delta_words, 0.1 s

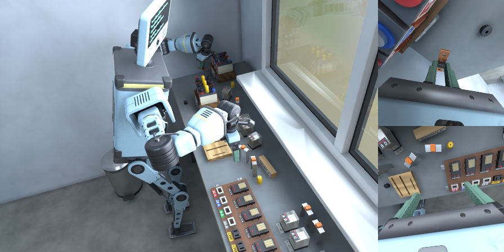R 40 909 871, 0 100 1, 23 1 -97, 110. L -66 1013 1775, -26 94 23, -66 0 -75, 19. Base. Camera 1113, -10 65 75, 99 15 0

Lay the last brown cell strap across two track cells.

R right 0 L right 41 up 54 near 6 tipaway 1 cw 19 close 19 B500500500
